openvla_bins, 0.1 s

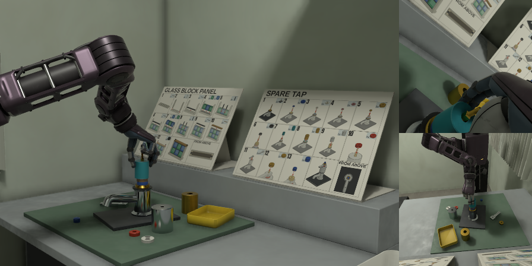R -161 85 1300, 0 99 11, 86 -5 52, 34, tips 13 15 104, 21 62 105, 6 62 105, -8 34 49, -18 33 44. Camera 1202, 1 -99 -11

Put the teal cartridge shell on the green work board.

128 122 127 128 128 128 61 128 128 128 128 128 128 128 128 128 128 128 128 128 128 128
